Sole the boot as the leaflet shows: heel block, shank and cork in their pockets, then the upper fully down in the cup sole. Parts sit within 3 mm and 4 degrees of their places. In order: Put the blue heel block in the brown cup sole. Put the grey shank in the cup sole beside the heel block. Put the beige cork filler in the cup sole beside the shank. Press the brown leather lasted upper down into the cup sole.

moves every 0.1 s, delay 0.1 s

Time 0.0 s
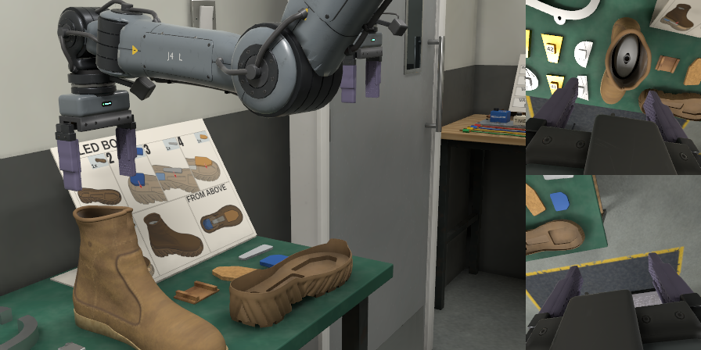C513 R552535572500600500559500581094e619437570 L440553481500600500559500581094e507509421

hold
B503501506
B511502520
B521504537
B528506551
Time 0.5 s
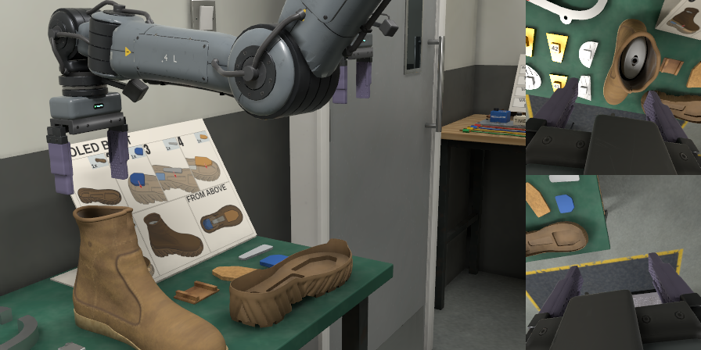C513 R539535571500600500554500584094e606437573 L433553474500600500554500584094e504509418

B532508558
B532508558
B528506550
B520504536
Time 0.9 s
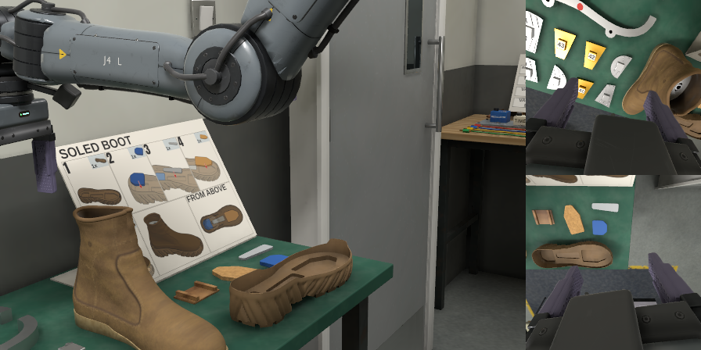C513 R502535565500600500539500592094e568437578 L414553451500600500539500592094e494509408

B510502518
hold
hold
hold
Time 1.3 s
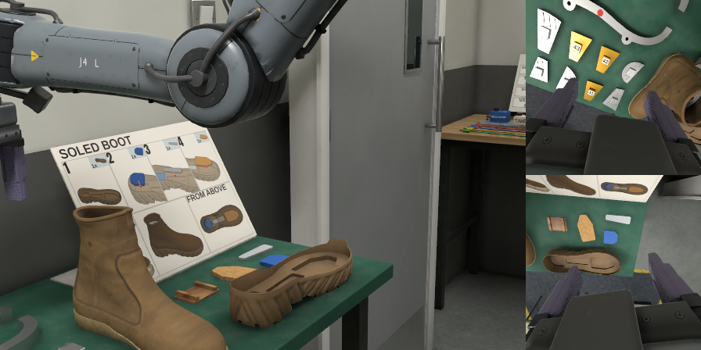C513 R496535564500600500536500593094e561437579 L412553447500600500536500593094e492509406

hold
hold
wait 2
R499501499
R497502497500499501500
